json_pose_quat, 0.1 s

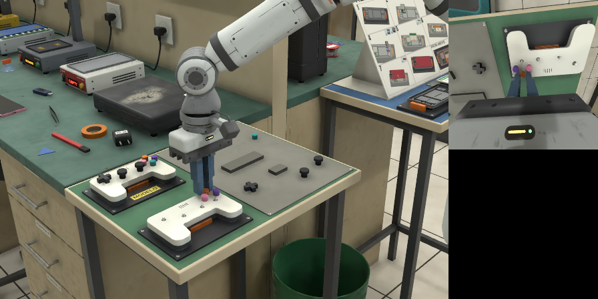R 419 549 43, 0 0 -100, -20 98 0, 12. Camera -395 972 569, 78 -45 -44, -51 -86 -3
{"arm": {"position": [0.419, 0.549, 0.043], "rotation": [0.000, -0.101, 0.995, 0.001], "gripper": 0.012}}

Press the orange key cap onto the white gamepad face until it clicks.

{"arm": {"position": [0.420, 0.549, 0.045], "rotation": [0.002, -0.101, 0.995, 0.000], "gripper": 0.007}}
